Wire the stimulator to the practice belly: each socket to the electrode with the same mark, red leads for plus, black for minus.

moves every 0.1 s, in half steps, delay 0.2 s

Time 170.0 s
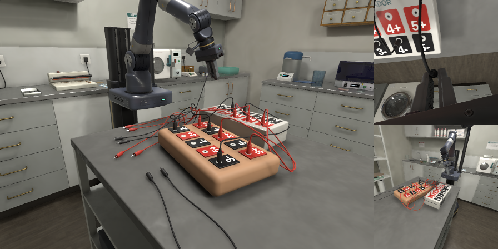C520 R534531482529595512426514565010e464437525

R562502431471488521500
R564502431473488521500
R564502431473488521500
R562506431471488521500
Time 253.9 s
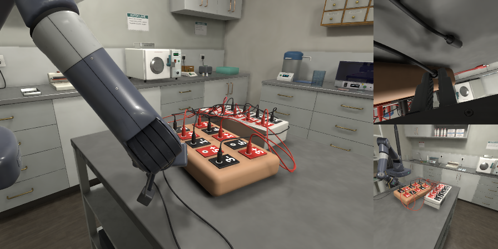C520 R484567375497563578400502495010e434464343

R500416504462496495500
R504416504464496495500
R514416505464496495500
R525422510462496495500
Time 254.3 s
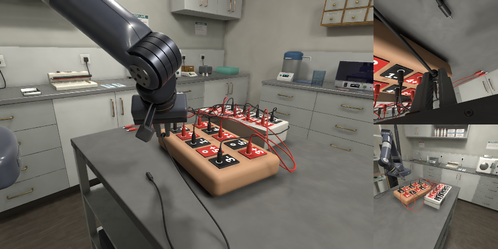C520 R484549376498582557400504491010e420447352

R543432516462496495500
R557448519464496495500
R570464522464496495500
R576480525464496495500
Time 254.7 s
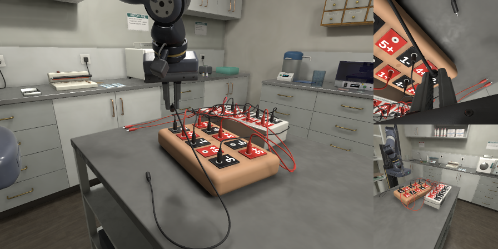C520 R493534379500595532401505487010e416443361

R580492527463496493500
R580500525463496493500
R580508525464496493500
R578516525464496493500
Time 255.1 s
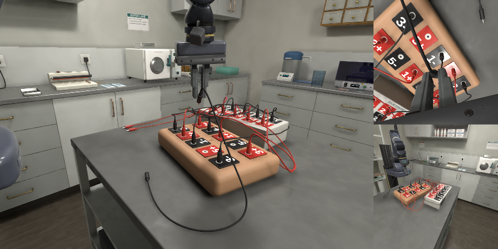C520 R511532384503600504402504482010e427453370

R574528523463496493500
R566542520463496493500
R545562512463496493500
R524574506463496493500
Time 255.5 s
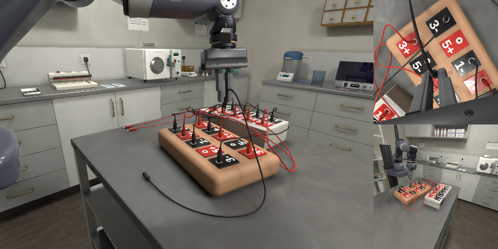C520 R527538389508597477403503478010e441474382

R510568501464496493500
R502552498466496495500
R498528500478496496500
hold
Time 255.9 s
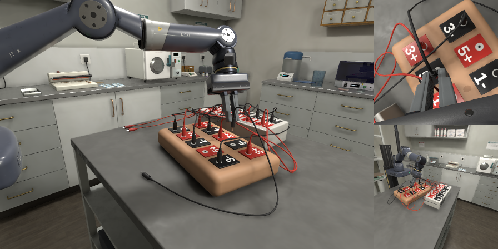C520 R531553390513587452403500474010e444487390

R498496498500500500500
R498498498
hold
hold
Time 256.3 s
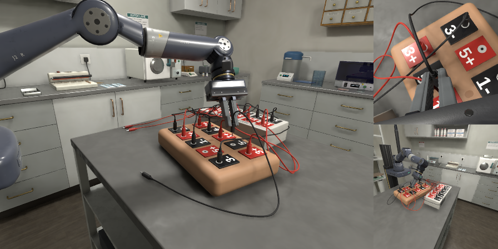C520 R531554390514585449404500474010e444488391

hold
hold
R501514494
R505528492
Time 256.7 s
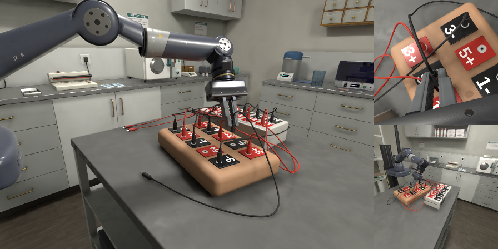C520 R531554390514585449404500474010e444488391

R505526492
R500514498
R498508500
R498510500
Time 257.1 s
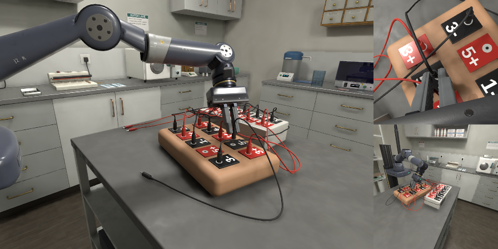C520 R532559389514585449404500474010e445491391

R498510498
R498510498
R498514500
R498520500
